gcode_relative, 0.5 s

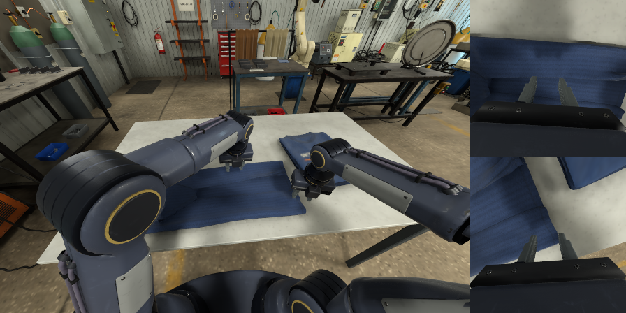R 335 -273 866, 13 -4 -99, -31 -95 0, 40. L 467 -50 894, 22 1 -97, 4 -100 -1, 40. Base. Camera 54 -10 1338, 73 -7 -68, -10 -99 0

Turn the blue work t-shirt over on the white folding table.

T1 G91 G1 X-6.8 Y1.4 Z-6.1 A-0.8 B-1.4 C12.4 S44.0
T2 G91 G1 X39.1 Y-91.2 Z-5.6 A0.2 B-3.5 C-0.3 S44.1
